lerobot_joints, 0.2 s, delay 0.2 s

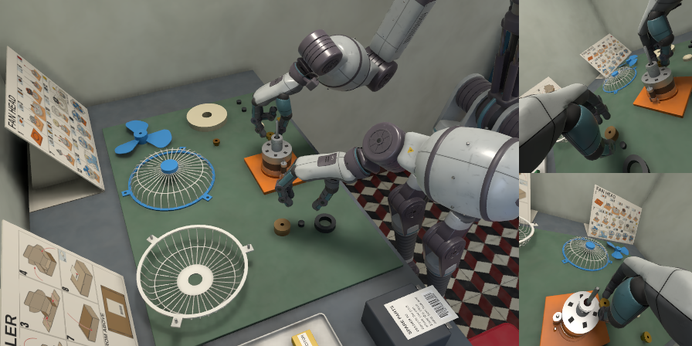R joints 18 17 -21 127 -10 -103 59, 551 -171 112, 6 11 -99, 80 -60 -2, 8, tips 20 38 153, 24 78 155, 9 54 85. L joints 77 54 -98 121 18 -42 64, 582 84 103, 17 -12 -98, -82 53 -21, 44, tips 21 -26 153, 34 -90 154, 9 -90 154. Torso joints 549. Base. Camera 943 701 844, -28 -68 -68, -92 40 -2
{"right_j1.pos": 17.8, "right_j2.pos": 17.3, "right_j3.pos": -21.1, "right_j4.pos": 126.9, "right_j5.pos": -9.8, "right_j6.pos": -102.6, "right_j7.pos": 59.4, "right_grip.pos": 7, "right_thumb_x.pos": 19.6, "right_thumb_y.pos": 37.7, "right_thumb_z.pos": 153.1, "right_index_x.pos": 23.7, "right_index_y.pos": 77.8, "right_index_z.pos": 154.7, "right_middle_x.pos": 9.1, "right_middle_y.pos": 54.3, "right_middle_z.pos": 84.7, "left_j1.pos": 76.6, "left_j2.pos": 54.4, "left_j3.pos": -97.7, "left_j4.pos": 121.3, "left_j5.pos": 17.7, "left_j6.pos": -42.0, "left_j7.pos": 64.1, "left_grip.pos": 37, "left_thumb_x.pos": 21.2, "left_thumb_y.pos": -25.9, "left_thumb_z.pos": 153.4, "left_index_x.pos": 34.0, "left_index_y.pos": -90.0, "left_index_z.pos": 154.3, "left_middle_x.pos": 8.8, "left_middle_y.pos": -90.2, "left_middle_z.pos": 154.2, "t1.pos": 549.2, "forward.pos": 0.0, "left.pos": 0.0, "turn_left.pos": 0.0}

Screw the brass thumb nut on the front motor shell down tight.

{"right_j1.pos": 16.5, "right_j2.pos": 33.5, "right_j3.pos": -20.0, "right_j4.pos": 127.6, "right_j5.pos": 20.0, "right_j6.pos": -77.8, "right_j7.pos": 33.7, "right_grip.pos": 12, "right_thumb_x.pos": 19.6, "right_thumb_y.pos": 33.9, "right_thumb_z.pos": 152.9, "right_index_x.pos": 22.6, "right_index_y.pos": 81.1, "right_index_z.pos": 154.7, "right_middle_x.pos": 9.0, "right_middle_y.pos": 54.3, "right_middle_z.pos": 85.0, "left_j1.pos": 76.6, "left_j2.pos": 54.3, "left_j3.pos": -97.7, "left_j4.pos": 121.3, "left_j5.pos": 17.8, "left_j6.pos": -41.9, "left_j7.pos": 64.1, "left_grip.pos": 37, "left_thumb_x.pos": 21.1, "left_thumb_y.pos": -25.9, "left_thumb_z.pos": 153.4, "left_index_x.pos": 34.0, "left_index_y.pos": -89.9, "left_index_z.pos": 154.3, "left_middle_x.pos": 8.8, "left_middle_y.pos": -90.1, "left_middle_z.pos": 154.2, "t1.pos": 549.1, "forward.pos": 0.0, "left.pos": 0.0, "turn_left.pos": 0.0}
